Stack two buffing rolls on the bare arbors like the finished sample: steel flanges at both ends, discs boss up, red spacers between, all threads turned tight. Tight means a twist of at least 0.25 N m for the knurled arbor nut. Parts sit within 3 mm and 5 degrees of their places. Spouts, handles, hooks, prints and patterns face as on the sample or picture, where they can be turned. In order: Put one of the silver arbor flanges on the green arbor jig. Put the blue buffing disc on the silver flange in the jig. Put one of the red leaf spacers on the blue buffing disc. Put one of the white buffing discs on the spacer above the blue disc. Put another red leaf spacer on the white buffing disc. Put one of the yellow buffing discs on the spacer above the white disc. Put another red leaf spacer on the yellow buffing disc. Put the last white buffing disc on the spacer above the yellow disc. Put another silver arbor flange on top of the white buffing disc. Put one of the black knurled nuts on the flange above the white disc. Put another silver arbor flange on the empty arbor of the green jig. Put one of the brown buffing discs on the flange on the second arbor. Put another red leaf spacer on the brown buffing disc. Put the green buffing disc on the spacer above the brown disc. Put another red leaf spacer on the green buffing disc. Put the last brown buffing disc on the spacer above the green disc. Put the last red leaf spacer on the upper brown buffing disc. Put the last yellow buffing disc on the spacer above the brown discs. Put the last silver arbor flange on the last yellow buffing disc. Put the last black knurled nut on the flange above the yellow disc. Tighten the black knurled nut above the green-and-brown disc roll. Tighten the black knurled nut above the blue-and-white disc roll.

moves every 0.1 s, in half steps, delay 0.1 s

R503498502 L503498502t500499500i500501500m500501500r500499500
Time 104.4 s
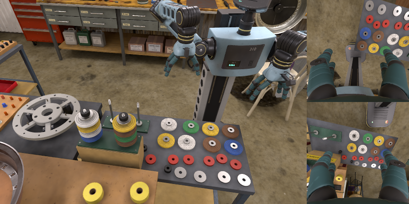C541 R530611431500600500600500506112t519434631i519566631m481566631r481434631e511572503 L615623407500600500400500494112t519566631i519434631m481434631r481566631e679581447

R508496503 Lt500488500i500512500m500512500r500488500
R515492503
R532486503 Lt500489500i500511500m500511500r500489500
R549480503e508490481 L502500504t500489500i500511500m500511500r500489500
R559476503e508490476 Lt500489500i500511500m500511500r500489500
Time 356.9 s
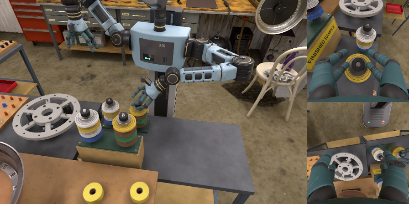C541 R414607480500600500595500470112t519434631i519566631m481566631r481434631e409570554 L480658434424564493491500600043t519530631i519470631m481471631r481529631e598614441

L523500482 B494487500
L528500478 B493486500
L528500478 B493486500
L529498477 B494485500
L529498477 B494485499
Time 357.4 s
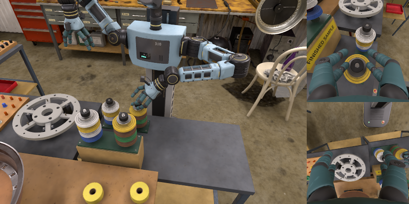C541 R407607485500600500595500470112t519434631i519566631m481566631r481434631e403570560 L480658435424564493491500600043t519530631i519470631m481471631r481529631e597615450

L528500475 B494486499
L525500479 B494487500
L524498483 B495488500
L522498484 B495490500
L517498487 B496492500
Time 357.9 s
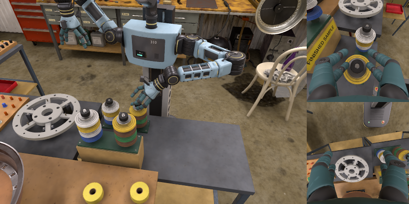C541 R402607490500600500595500470112t519434631i519566631m481566631r481434631e398570564 L479658434424564493491500600043t519530631i519470631m481471631r481529631e595616456

L513500489 B497494500
L509500494
hold
hold
hold
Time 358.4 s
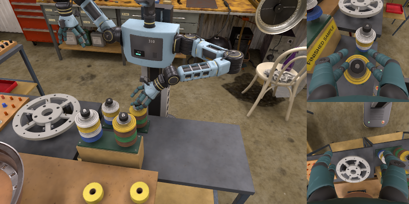C541 R400607492500600500595500470112t519434631i519566631m481566631r481434631e396570566 L479658434424564493491500600043t519530631i519470631m481471631r481529631e595617459

hold
L500498503
hold
hold
L500500503501498496500
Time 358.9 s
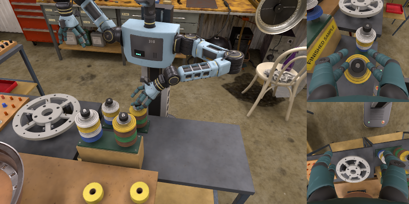C541 R400607492500600500595500470112t519434631i519566631m481566631r481434631e396570566 L480658434424564493491500600043t519530631i519470631m481471631r481529631e595617459

L499498502501496491500
L496498502501490481500
L496498499503486472500
L494498498504480464500
L494498498508478459500
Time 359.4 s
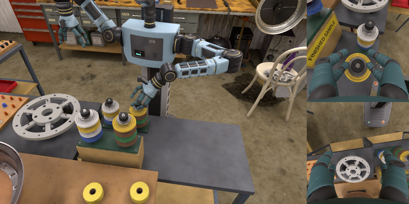C541 R400607492500600500595500470112t519434631i519566631m481566631r481434631e396570566 L479658434435575489484500599043t519530631i519470631m481471631r481529631e590613456

L494500498509478457500
L496500499510478458500
L498502499512478459500
L503504500512478459500
L507506500515478459500
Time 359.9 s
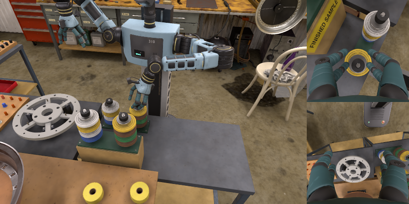C541 R400607492500600500595500470112t519434631i519566631m481566631r481434631e396570566 L479659433463592488468499595043t519530631i519470631m481471631r481529631e575605450

L510506503515478459500t500495500i500505500m500505500r500495500
L510504503515478462500
L511504505516480464500t500495500i500505500m500505500r500495500e436476493
L509502504515482469500t500495500i500505500m500505500r500495500
L509500504513486475500t500498500i500503500m500502500r500498500
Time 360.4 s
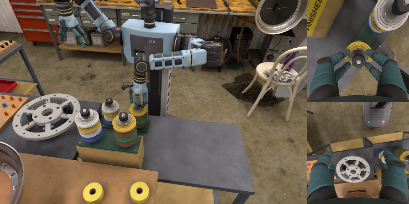C541 R400607492500600500595500470112t519434631i519566631m481566631r481434631e396570566 L481660433489599494454500589034t519525631i519475631m481475631r481525631e564601448

L505498504508490481500t500492498i500513496m500514496r500487496
L505498504505492489500t500498500i500503500m500503500r500497500
L503500502t500490497i500516495m500516495r500484495
L503500502501498498500t500483494i500525489m500524489r500475489
Lt500502501i500496501m500496501r500503501
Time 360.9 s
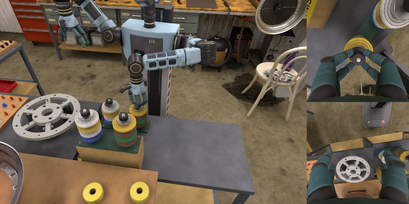C541 R400607492500600500595500470112t519434631i519566631m481566631r481434631e396570566 L482660434500600500448500586008t519514629i519490628m481490628r481512628e557599448

Lm500488504r500510503
Lt500510504i500486505m500484505r500513504
L502500501500498500500t500509502i500488503m500488503r500512503
L502500501500480500500t500503501i500495501m500496501r500505501
L502500501500456500500t500500499i500500499m500500499r500500499
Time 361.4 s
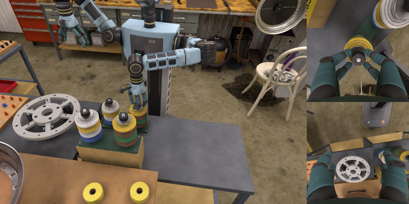C541 R400607492500600500595500470112t519434631i519566631m481566631r481434631e396570566 L482660434500600500448500585030t519523632i519477632m481477632r481523632e557599448

L502500501500420500500i500502499m500502499r500498499
L502498501500392500500
L502498501500374500500r500499500e497480508
L503498502500366500500
L503500502500364500500
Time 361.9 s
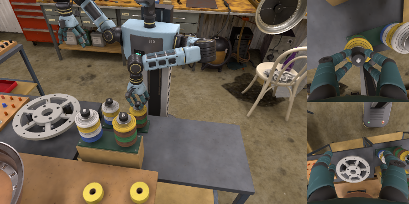C541 R400607492500600500595500470112t519434631i519566631m481566631r481434631e396570566 L482660434500600500403500525028t519522631i519478631m481478631r481522631e556596449

L503500502500364500500
L502500501498364499500e493476510
L502500501500364500500
L502498501500364500500
L502498501500364500500
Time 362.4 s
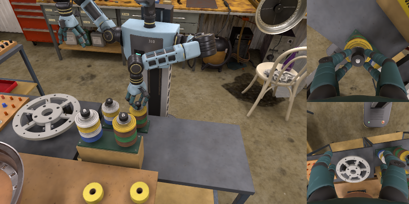C541 R400607492500600500595500470112t519434631i519566631m481566631r481434631e396570566 L482660434500600500421500439028t519522631i519478631m481478631r481522631e555592450

L502498501498362499500e489472515
L502500501500362500500
L502500501500364500500
L502500501500364500500
L503498502500364500500e483468520
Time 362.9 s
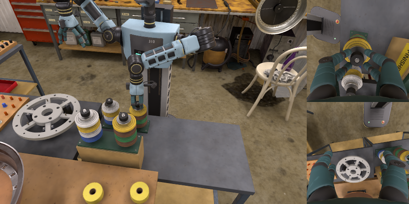C541 R400607492500600500595500470112t519434631i519566631m481566631r481434631e396570566 L482661434500600500510500401028t519522631i519478631m481478631r481522631e554587453

L503498502500364500500t500495500i500506500m500506500r500494500
L502498501500364500500t500496500i500504499m500504499r500495499
L502500501500368500500t500487496i500520493m500520493r500480493
L502500501500388500500t500495500i500504500m500504500r500495500
L502500501500418500500t500497501i500502501m500502501
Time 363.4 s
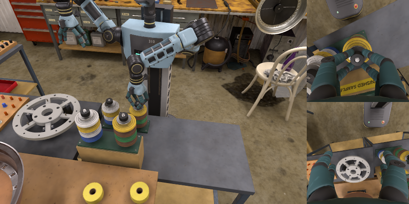C541 R400607492500600500595500470112t519434631i519566631m481566631r481434631e396570566 L482661434500600500589500454011t519514629i519487629m481487629r481512629e550580457

L504498501500470500500t500499500i500502500m500502500r500499500
L503500500500520500500t500486493i500521489m500522489r500479489
L503500500500574500500t500473484i500537474m500539473r500462473
L503500500500610500500t500472482i500541469m500540469r500461469
L503498500499632502500t499477485i500538470m500535472r500464471
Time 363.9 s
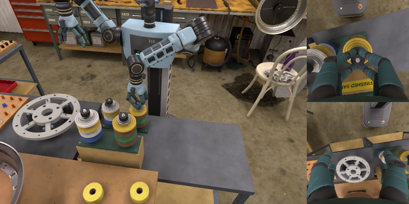C541 R400607492500600500595500470112t519434631i519566631m481566631r481434631e396570566 L482661434500600501585500447000t520505627i519491628m481495627r481506628e550581457

L504498501499640502500t498480487i500537471m500533473r500466472
L506498499500642500500t498482489i500535474m500531476r500467475e513528482
L506500499500642500500t498483490i500533476m500529478r500469477
L506500499500642500500t498484492i500532478m500528480r500470479
L506500499500642500500t498485492i500531479m500527481r500471480
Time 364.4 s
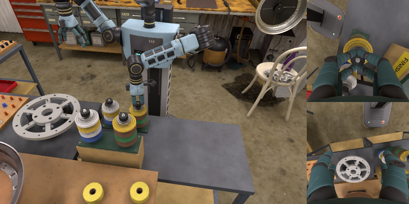C541 R400607492500600500595500470112t519434631i519566631m481566631r481434631e396570566 L482661434500600501498501400000t520505627i519491628m481495627r481506628e554587453

L504500498498642499500i500531480m500526482r500472481
L504500498500642500500t498486493i500529482m500525484r500473483
L504500498499642502500t498488494i500527484m500523486r500475485e508524489
L504500498500642500500t498489494i500526485m500522487r500477486
L504500498499642502500t498490495i500524487m500520489r500479488
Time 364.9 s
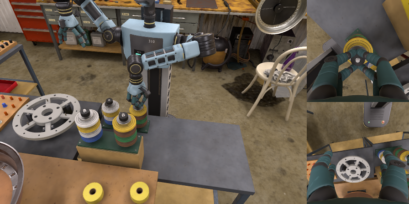C541 R400607492500600500595500470112t519434631i519566631m481566631r481434631e397570566 L482661434500600500418500443000t520505627i519491629m481494628r481506629e555592450

L504500498500640500500t498492497i500521490m500517491r500481490
L504502498500640500500t498493497i500519491m500515492r500483491e506522492
L504502498500642500500t498494497i500517492m500513493r500485492
L502502497500642500500t498495498i500515494m500511495r500487494
L502502497500642500500t498497499i500512495m500509496r500490496
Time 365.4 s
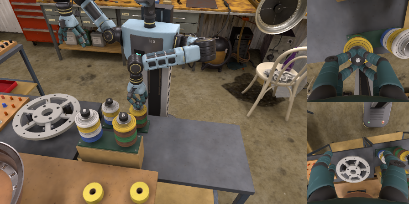C541 R400607492500600500595500470112t519434631i519566631m481566631r481434631e396570566 L482661434500600500409500541000t520506628i519491630m481494629r481507629e556596449

L502502497500642500500t498497499i500511496m500507497r500491496e505518494
L501502498500642500500t498498499i500509496m500506497r500492496
L501502498500642500500t498499500i500507497m500504498r500494497
L501504498500642500500t498499500i500506498m500503499r500495498
L503504500501642498500e499518494
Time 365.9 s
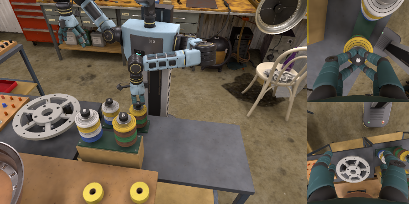C541 R400607492500600500595500470112t519434631i519566631m481566631r481434631e396570566 L482661434500600499489501599001t520507629i519491630m481494629r481508630e557601447

L502504501501642498500
L502504501501642498500t498499500i500505498m500502499r500495499
L503504500500638500500t499500500r500496499
L503504500500616500500t499503501i500501499m500498500r500500499
L503504500500586500500t499509501i500494500m500491501r500507500e501506498
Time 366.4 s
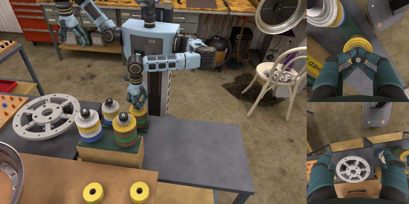C541 R400607492500600500595500470112t519434631i519566631m481566631r481434631e396570566 L482661434500600500580500561001t520508629i519490630m481493629r481508630e557604446

L504504501500550500500t499513502i500489501m500486502r500512501
L504502501500524500500t499514502i500488501m500484502r500513502
Lt499511501i500489501m500486501r500512501
Lt499504500i500495500m500493500r500505500
Lt499500500i500499500m500499500r500502500
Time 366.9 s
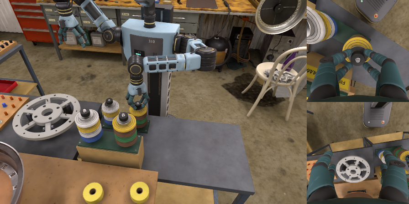C541 R400607492500600500595500470112t519434631i519566631m481566631r481434631e396570566 L482661434500600500594500534029t519523631i519478631m481478631r481522631e558605446

L500498503500496500500r500499500
L502500501500480500500
L502500501500456500500
L502500501500420500500
L502498501500390500500
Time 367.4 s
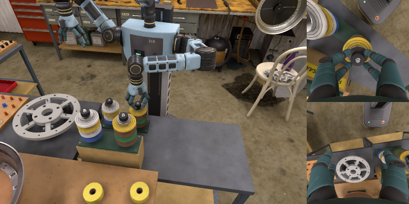C541 R400607492500600500595500470112t519434631i519566631m481566631r481434631e396570566 L482661434500600500584500554028t518522631i519478631m481478631r481522631e558605446

L502498501500370500500e496484505
L502498501500362500500
L502498501500360500500
L502498501500360500500
L503500502500360500500
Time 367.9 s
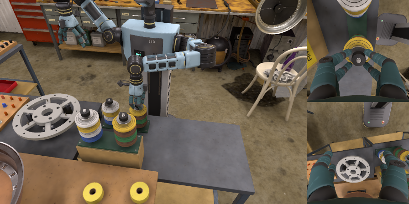C541 R400607492500600500595500470112t519434631i519566631m481566631r481434631e397570566 L482661434500600500511500599028t518522631i519478631m481478631r481522631e557602447

L503498502497360500500e498480506
L503498502497360500500
L502498501500362500500
L500500503500362500500e497478508
L502500501500360500500
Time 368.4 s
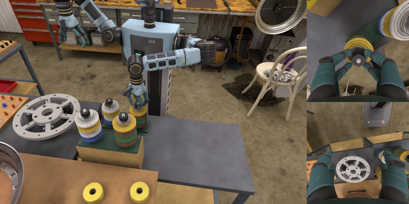C541 R400607492500600500595500470112t519434631i519566631m481566631r481434631e397570566 L482661434500600500421500561028t518522631i519478631m481478631r481522631e557599448

L502498501500360500500
L502498501500360500500
L502498501500360500500e493476510
L502498501498360499500
L503498502498360499500
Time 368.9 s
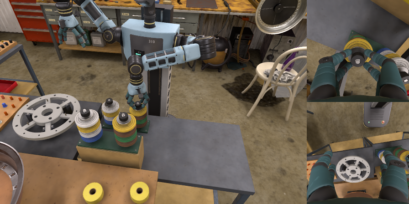C541 R400607492500600500595500470112t519434631i519566631m481566631r481434631e396570566 L482661434500600500412500453028t518522631i519478631m481478631r481522631e555593450

L503498502500360500500
L503500502500360500500
L502498501499360502500e489472515
L502500501500360500500
L502498501500362500500
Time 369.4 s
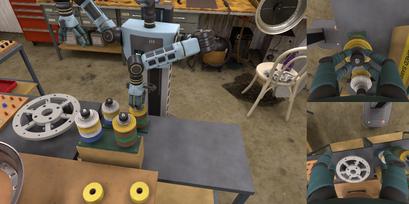C541 R400607492500600500595500470112t519434631i519566631m481566631r481434631e396570566 L482661434500600500485500401028t518522631i519478631m481478631r481522631e554589452

L502498501500362500500
L502498501500360500500t500494500i500506500m500505500r500495500
L502498501500360500500t500496499i500504499m500504499r500496499e482466522
L502498501500364500500t500487496i500520493m500520493r500480493
L502498501500386500500t500495500i500505500m500504500r500496500
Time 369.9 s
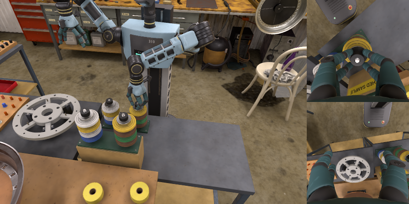C541 R400607492500600500595500470112t519434631i519566631m481566631r481434631e396570566 L482661434500600500577500436020t518518631i519482631m481482631r481518630e552583456

L503498502500418500500i500499501m500502501r500498501
L504498501500470500500t500499500i500503499m500502500r500500501
L503500500500522500500t500486493i500522489m500522489r500480490
L502502501500574500500t500475485i500537474m500537474r500464475
L503500500500610500500t500473483i500540470m500539470r500464472
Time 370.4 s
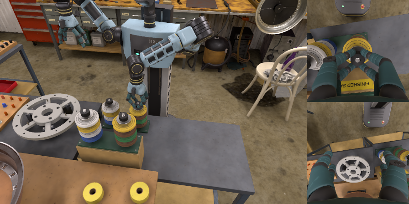C541 R400607492500600500595500470112t519434631i519566631m481566631r481434631e396570566 L482661434500600500594500466008t519512629i519489629m481491628r481508628e549579458

L502498501499632502500m500531476r500468475
L504496501499640502500t499478487i500537471m500533474r500466473
L504496501500640500500
L506496499500640500500i500537471
L506496499500640500500e508526486
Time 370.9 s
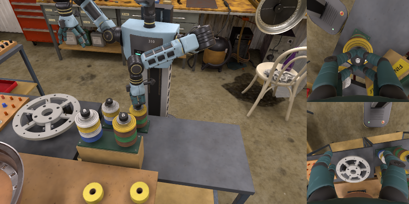C541 R400607492500600500595500470112t519434631i519566631m481566631r481434631e396570566 L482661434500600501516501401000t521504626i519491628m481496627r481506627e554587453

L504496498500642500500t498483490i500535474m500530477r500467476
L504496498498642499500t498484491i500534476m500529479r500469478
L504498498498642499500t498485491i500533477m500528480r500470479
L504498498499640502500t498486492i500531480m500526482r500472481
L504498498500640500500t498488494i500529483m500523485r500474484e507522490
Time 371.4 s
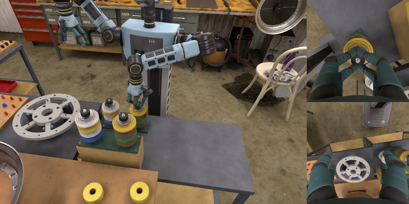C541 R400607492500600500595500470112t519434631i519566631m481566631r481434631e397570566 L482661434500600500423501436000t521503626i519491629m481496627r481506628e555593450

L504498498500640500500t498490495i500526485m500521487r500477486
L504498498500642500500t498491496i500524487m500519489r500478488
L502498497500642500500t498492497i500522489m500517491r500480490
L502500497499642502500t498494497i500519490m500514492r500483491e503520492
L502500497499640502500t498495498i500517492m500512494r500485493
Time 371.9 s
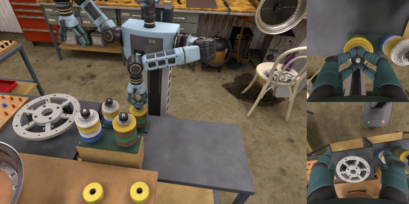C541 R400607492500600500595500470112t519434631i519566631m481566631r481434631e396570566 L482661434501600500406501534000t521505628i519491630m481495628r481507629e556597448

L501500498500640500500t498496499i500514494m500509496r500488495
L501500498500642500500t498498500i500511496m500506498r500491497
L501500498500642500500t498499500i500509497m500505498r500492497e502518494
L501502498502642501500t498500500i500506498m500503499r500495498
L500502500500640500500t498501501i500504499m500501500r500496499
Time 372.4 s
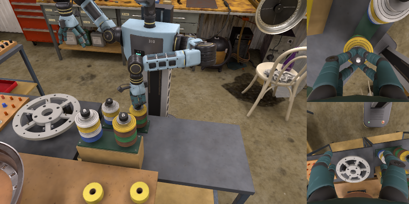C541 R400607492500600500595500470112t519434631i519566631m481566631r481434631e396570566 L482661434500600500482500598000t521507629i519491631m481494629r481509630e557601447

L502502501500640500500t498501501i500503499m500499500r500498499
L502502501500642500500t498502501i500502499r500498500e498514496
L502502501500642500500i500501499m500498501r500499500
L502502501500638500500t499503501m500498501
L502502501500614500500t499505501i500498500m500495501r500503500
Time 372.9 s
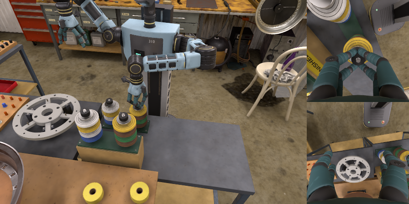C541 R400607492500600500595500470112t519434631i519566631m481566631r481434631e396570566 L482661434500600500568500573001t520507629i519490631m481493630r481509630e558604446

L503502500500586500500t499511502i500493501m500489502r500508501
L503502500498550499500t499514502i500489501m500486502r500512501
Lt499513501i500489500m500485502r500512501
L502500501500508500500t499509500i500490499m500489500
Lt499503500i500496500m500495500r500504500
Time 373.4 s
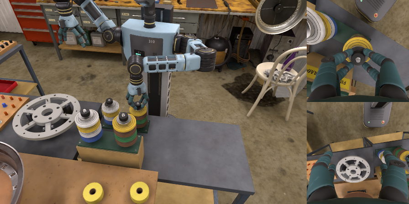C541 R400607492500600500595500470112t519434631i519566631m481566631r481434631e396570566 L482661434500600500595500532025t520521631i519480631m481481631r481520631e558606446

Lt499500500i500499500m500499500r500501500
L503498502500496500500
L503500502500480500500
L503500502500456500500t500499500
L502500501500420500500e498486503
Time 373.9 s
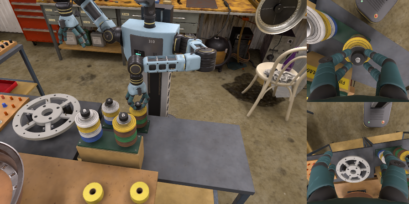C541 R400607492500600500595500470112t519434631i519566631m481566631r481434631e396570566 L482661434500600500593500537028t519522631i519478631m481478631r481522631e558606446

L502498501500390500500
L502498501500368500500
L502498501500362500500
L502500501500360500500
L502498501500360500500e496482505
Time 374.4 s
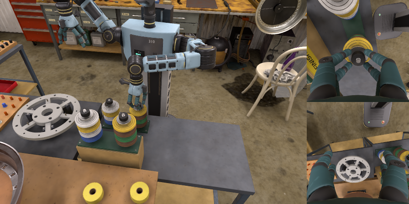C541 R400607492500600500595500470112t519434631i519566631m481566631r481434631e396570566 L482661434500600500534500594027t519521631i519478631m481478631r481522631e557603446

L502498501497360500500
L503498502498360499500
L502498504500360500500
L503500502500360500500e495480506
L502500501499360502500
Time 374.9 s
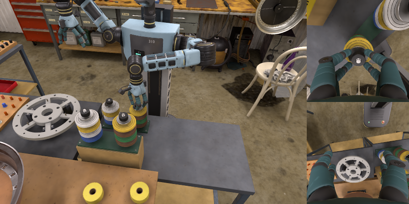C541 R400607492500600500595500470112t519434631i519566631m481566631r481434631e396570566 L482661434500600500428500570027t519521631i519478631m481478631r481522631e557599448

L502500501499360502500
L502498501500360500500
L502498501500360500500e494478508
L502498501500360500500
L502498501500360500500
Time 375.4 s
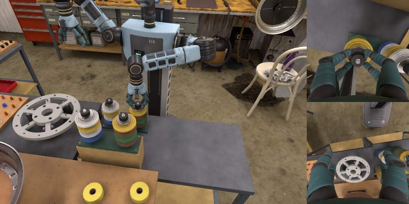C541 R400607492500600500595500470112t519434631i519566631m481566631r481434631e396570566 L482661434500600500401500484027t519521631i519478631m481478631r481522631e556596449

L502498501500360500500
L502500501500360500500e489474512
L502500501498360499500
L503500502500360500500
L503498502500360500500
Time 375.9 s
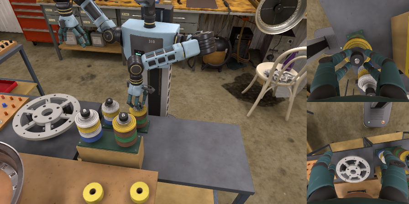C541 R400607492500600500595500470112t519434631i519566631m481566631r481434631e396570566 L482661434500600500463500407027t519521631i519478631m481478631r481522631e555590451

L502498501500360500500
L502498501500360500500e484470518
L502500501500358500500t500494500i500506500m500506500r500494500
L503498502500358500500t500496499i500504499m500505499r500495499
L503498502500364500500t500487495i500520492m500521492r500479492
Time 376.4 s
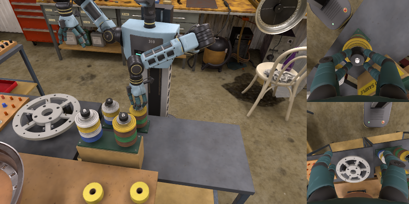C541 R400607492500600500595500470112t519434631i519566631m481566631r481434631e397570566 L482661434500600500562500421023t519519631i519480631m481480631r481520631e552584455

L502498501500386500500t500495500i500505500m500505500r500495500
L503500500500418500500t500498501m500503501r500498501
L503498500500470500500t500497499i500505499m500507498r500496499
L502500501500520500500t500484492i500524487m500525486r500476487
L502502501500574500500t500476485i500535475m500536474r500465475
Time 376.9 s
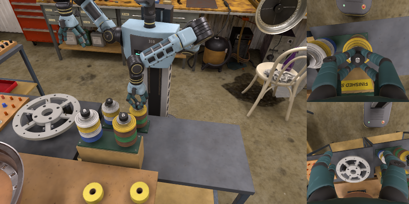C541 R400607492500600500595500470112t519434631i519566631m481566631r481434631e397570566 L482661434500600500596500473010t519514630i519487630m481488630r481511630e550580458

L502500501500610500500t500475484i500537472m500536472r500466474
L502498501499632502500t499479488i500532477m500525482r500472480
L504496501500640500500t499482489i500533475m500529477r500469475e516526482
L503496500500640500500t498482489i500534473m500531475r500467473
L503496500500640500500
